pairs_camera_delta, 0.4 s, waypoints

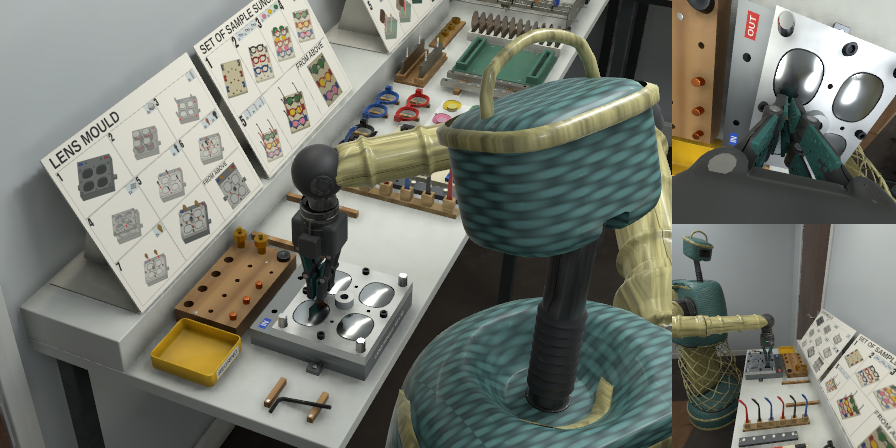R -26 104 1613, 0 81 59, 91 24 -34, 4. Base. Camera 1115, -1 -81 -59

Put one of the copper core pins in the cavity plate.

position x=+0 y=+5 z=+4 rotation rx=+0.1 ry=+0.0 rz=-0.1 grip=-4 | base forward=+0 left=+0 turn_left=+0.0
